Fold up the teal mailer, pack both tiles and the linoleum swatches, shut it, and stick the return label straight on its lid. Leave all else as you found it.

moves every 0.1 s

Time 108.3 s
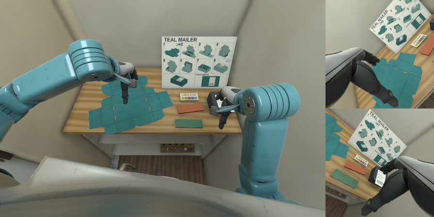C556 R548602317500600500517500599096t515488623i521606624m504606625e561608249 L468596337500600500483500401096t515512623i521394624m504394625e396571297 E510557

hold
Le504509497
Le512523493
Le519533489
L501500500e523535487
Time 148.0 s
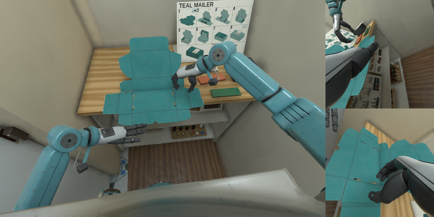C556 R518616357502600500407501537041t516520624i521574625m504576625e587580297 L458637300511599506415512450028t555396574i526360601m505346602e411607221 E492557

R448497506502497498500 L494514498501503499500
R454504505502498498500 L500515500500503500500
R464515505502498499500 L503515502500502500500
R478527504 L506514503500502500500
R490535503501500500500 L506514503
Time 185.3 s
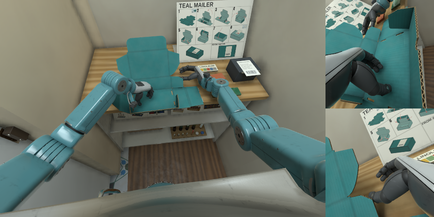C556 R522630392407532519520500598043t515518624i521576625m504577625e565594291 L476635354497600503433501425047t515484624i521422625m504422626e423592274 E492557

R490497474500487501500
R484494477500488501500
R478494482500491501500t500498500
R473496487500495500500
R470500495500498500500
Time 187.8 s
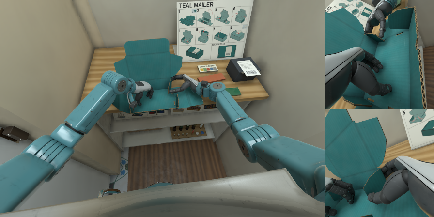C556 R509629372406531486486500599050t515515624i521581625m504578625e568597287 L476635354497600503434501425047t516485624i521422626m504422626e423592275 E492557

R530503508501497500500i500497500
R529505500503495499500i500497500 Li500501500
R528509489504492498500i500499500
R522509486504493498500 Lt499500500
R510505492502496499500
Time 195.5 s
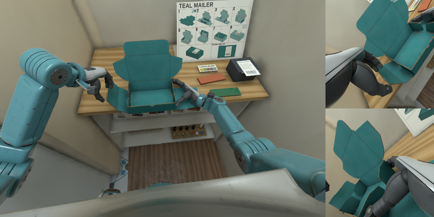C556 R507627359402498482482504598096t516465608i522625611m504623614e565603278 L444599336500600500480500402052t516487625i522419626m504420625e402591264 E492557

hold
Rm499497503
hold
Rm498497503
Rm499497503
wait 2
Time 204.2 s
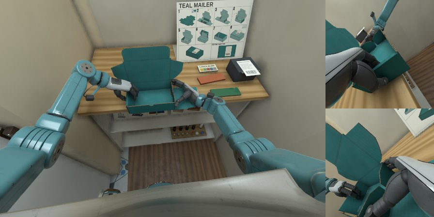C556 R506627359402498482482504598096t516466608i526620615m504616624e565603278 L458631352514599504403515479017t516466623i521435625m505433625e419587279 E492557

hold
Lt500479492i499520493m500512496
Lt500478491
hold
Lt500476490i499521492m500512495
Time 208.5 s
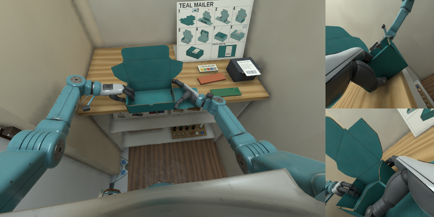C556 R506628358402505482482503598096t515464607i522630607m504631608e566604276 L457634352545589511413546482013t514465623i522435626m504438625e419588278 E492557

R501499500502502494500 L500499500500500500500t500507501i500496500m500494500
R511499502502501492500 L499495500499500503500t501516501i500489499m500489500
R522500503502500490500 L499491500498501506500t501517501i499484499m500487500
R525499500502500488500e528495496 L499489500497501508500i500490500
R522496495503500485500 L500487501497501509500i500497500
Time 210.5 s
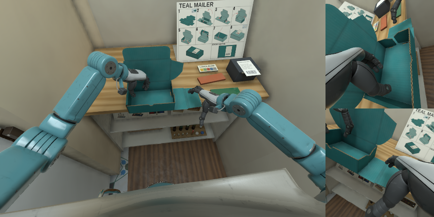C556 R533627335461592496483496598096t515464607i521630607m504631608e605593259 L472620354496600501429498429047t515484624i521422625m504423625e420588278 E492557

R506505479503499483500 L502537502
R506505478504499483500 L500533501
R505505478504499483500 L499527499
R505505478504499483500 L497520497
R505505480503499484500 L496514497
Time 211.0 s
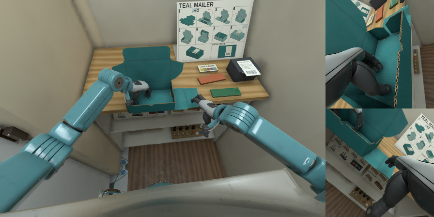C556 R537630324490599503480495598096t515464607i521630607m504631608e605594255 L473635354496600502431499428047t515484624i521423625m504423625e422592275 E492557

R503503488502500490500 L496512497
R501502496
Li500500501
hold
Lt501500501
hold
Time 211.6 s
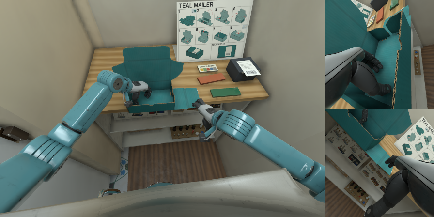C556 R538631321499600505480495598096t515464607i521630607m504631608e604595254 L473635354497600503431500428047t515484624i521423625m504423625e422592275 E492557

R500500502
Li499500501
hold
R500500501
hold
Li500499500
L496512498498500502500
Rt505506508i505507495m500495507
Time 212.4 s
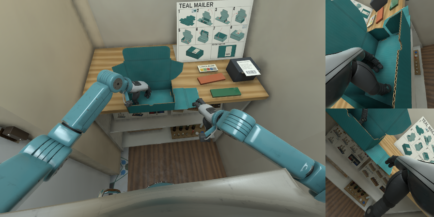C556 R538631321499600505480495598096t515464607i521630607m504631608e604595254 L473635354497600503430500428046t515484625i521423625m504423625e422592275 E492557

Rt507516513i505508494m500497506 Li500499500
Rt500520513i504508494m500499504
Rt493521510i501505496m500504501 Lt501501499
Rt492531508i500504496m500505499
Rt495539507i500504497m500506499
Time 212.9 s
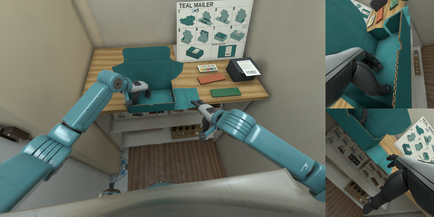C556 R538631321499600505480495598096t513497625i526641598m504632614e604595254 L473635354497600503430500428047t515484624i521422625m504423625e422592275 E492557

Rt500538503m500506498 Li499499501
Rt501525501m500506498
Rt501513499m500506498 Lt501500501
Rm500506498
Rt500500499m500506497
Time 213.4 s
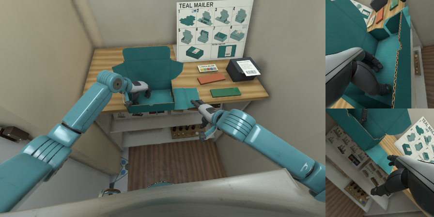C556 R538631321499600505480495598096t513530627i526644597m504643610e604595254 L473635354498600503430501429046t515484624i521422625m504423625e422592274 E492557

Rt500497501m500506496 Li500499501
Rt499495501m500506496
R500503499t499497501m500506496
R501513489t500501500m500505496
R502526479501501500500t501503500m500503497
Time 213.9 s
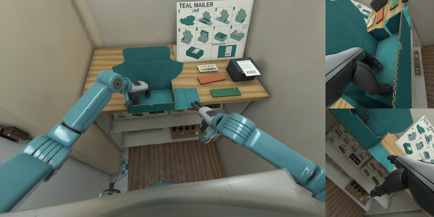C556 R538634318499600505480495598096t512527628i526644597m504652604e605595252 L473635354498600503430501428046t515484624i521423626m504423625e422592274 E492557

R502535481t501504499 Li500498500
R500537492e498502484
R499531506e495504498
R498521517t500499500e493506507
R498510524t499497501e492506514
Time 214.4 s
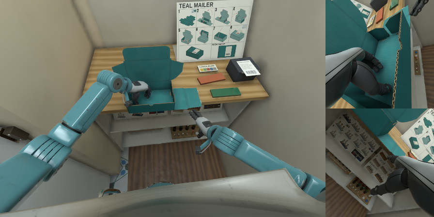C556 R538649318499600506481494598096t513529627i526644597m504653602e603597246 L473635354497600503430500428046t516484624i521422625m504423625e422592275 E492557

R498501525e493504516 Lt500501500
R498490516t500498500e498500512
R498481507t501502499m500501499e502497508
R498474503499500500500t501502499m500501498e504496509
R498472503497499500500t499500500i501501498m500502497
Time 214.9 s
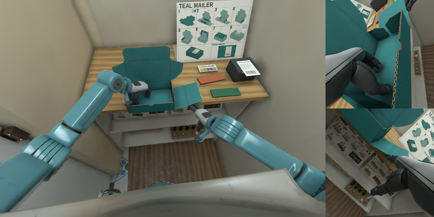C556 R537641323499600505480495598096t513529627i526642599m504653602e602597253 L473635354497600503430501428046t516484624i521422625m504423625e422592275 E492557

R498469504494497499500t500498501i501505493m500502497 L497512498
R499466505491495498500t499497501i501505493
R497464507490492497500t500499500i500505493m500500501 Lt499502500
R495464509490491497500t500503499i500503494m500499502
R492465511491489497500i499502496
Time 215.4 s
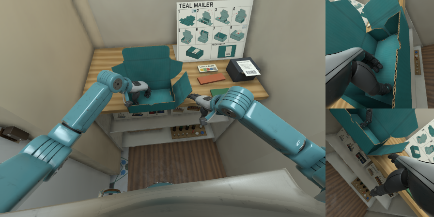C556 R536624326504599490469511594096t513528627i527646592m504654601e601593267 L473635354497600504430501428046t516484624i520422625m504423625e422592275 E492557

R491467511491487497500t501501500i500500501
R493473512493485498500t500499500i500496506
R496481513496483498500i501495507 Lt498502501i501500501
R498487513498482499500i502495507
R498490513499482500500i503495506
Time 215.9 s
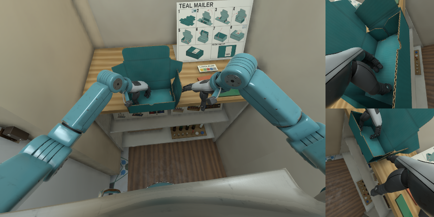C556 R534612331512598483444520580096t513528627i526641600m504654602e598587282 L473635354497600503431501428046t516483625i521422626m504423625e422592275 E492557

R499492514500482500500t500499500i503498503 Lt498503500i501500500
R500494514500481501500i503502497
R500496515501481502500t500498500i502506492 Lt497503500
R501498516501482502500i500505493
R501500517502483502500i498506491 Lt497503500i502500500
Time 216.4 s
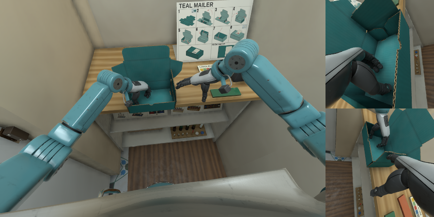C556 R534610339514598489420518557096t513527627i528643597m504654602e598583287 L473635354497600503431500428046t516483625i521422625m504423625e422592275 E492557

R501501517502482502500t500499500i496507490
R501501517502482502500i496506492 Lt497504500i502501500
R501501516501483503500i497500501 Lt496504500
R500501510501489502500i500495507
Ri504495507 Li501501501
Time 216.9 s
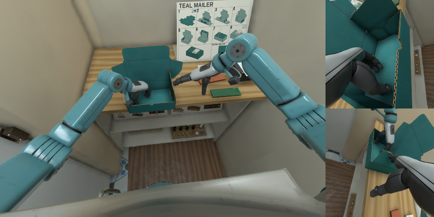C556 R535610346513599495408514536096t513525627i523646593m504654602e596580291 L473635354497600503431500428047t516484624i521422625m504423625e422592275 E492557

R500501501t500502500i508495507
Ri504497504m500499500
Ri502499502
Ri498501499
Ri496504495
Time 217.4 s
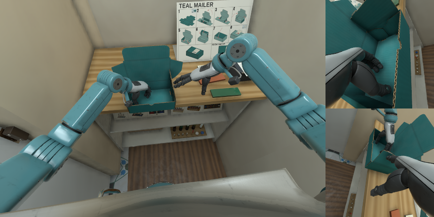C556 R535610346513599495407514535096t513528627i528642600m504653602e596580291 L473635354497600504431501428048t514486624i521422626m504423625e422592274 E492557

R500501500t500499501i495505493m500501500 Lt499501500
Ri495506493
Rt500499500i500505493
R499501501t500501500i504505493m501500500 Lt499500500
Ri508503495 Li500501500
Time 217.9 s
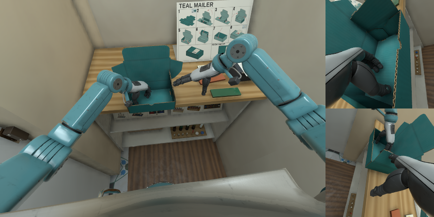C556 R535610346513599495408514535096t513527628i525648592m504653602e596580291 L473635354497600504431501428048t514485624i521422626m504423625e422592274 E492557

Rt500501500i510499499 Lt500500499
Rt500501500i509497502 Lt500499500
Rt501502499i500490511m500492507
Ri496495507m499484514 Lt501499500
Ri496497505m499484514 Lt501499500
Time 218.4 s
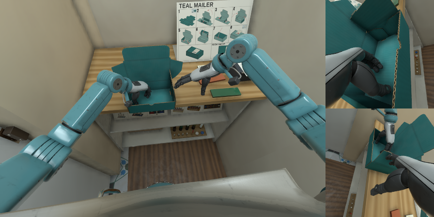C556 R535610346513599495407514535096t513529627i529640600m504642612e596581291 L473635354497600504430501428048t514485624i521422625m504423625e422592274 E492557

Rt500499500i498499503m499482512
Rt499497501i499497504m500482511 Lt502499500
Rt499495500i499496504m500485507 Li501502500
Rt499497500i499496504m500489504 Lt502498500
Rt500501500i499496504m500493502
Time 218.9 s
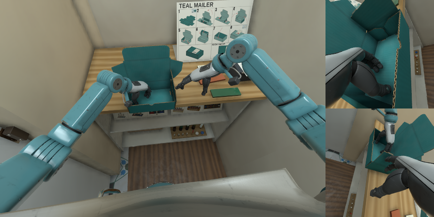C556 R535610346513599495407514535086t513526627i527636605m504619625e596581291 L473635354497600504430501428048t514485624i522421625m504423625e422592274 E492557

Rt500501500i499496504m500493501 Lt502498501i500503501
Ri499496504m500494501
Rt501502499i499496503m500494500
Rt501505499i499496503m500494499 Lt502498500i500503500
Rt501508498i499496503m500495499
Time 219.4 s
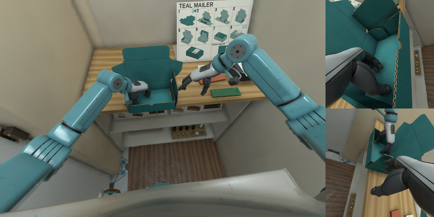C556 R535610346513599495407514535072t514531627i525627613m504609625e596581291 L473635354497600504430501428048t514485625i521422626m504423625e422592275 E492557

Rt502509498i499498502m500497500 Lt503497500
Ri499497502
R499501502500499500500t501504499i499496503m500499500
R493502508501495505500i499495503 Li500504500
R487503514501490510500i499495503
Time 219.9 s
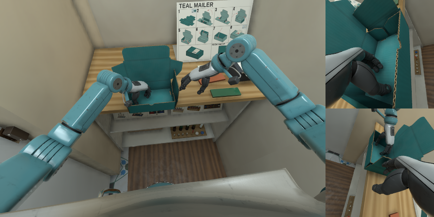C556 R533611348508600497405509531058t515539625i523618619m504606625e595581291 L473635354497600504430501428048t514485625i521422626m504423625e422592275 E492557

R485504517502487512500i499497502
R484505517503487512500i499497502 Lt504497500
R484505517503487512500i499496502 Li499504500
R484505517503488512500i499496502
R481506514502490510500 Lt504496499
